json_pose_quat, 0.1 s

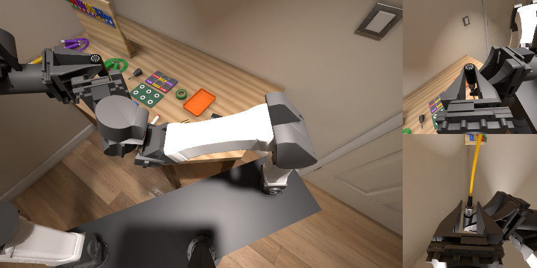R 383 82 398, 98 4 17, -5 99 10, 33. L 376 79 459, -1 -97 -25, -98 5 -16, 22. Camera 16 -23 689, 46 -17 -87, -35 -94 0
{"right": {"position": [0.383, 0.082, 0.398], "rotation": [0.764, 0.019, 0.643, 0.051], "gripper": 0.033}, "left": {"position": [0.376, 0.079, 0.459], "rotation": [0.397, 0.506, -0.608, 0.465], "gripper": 0.022}}

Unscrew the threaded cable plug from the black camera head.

{"right": {"position": [0.384, 0.082, 0.402], "rotation": [0.767, -0.044, 0.631, 0.111]}, "left": {"gripper": 0.012}}
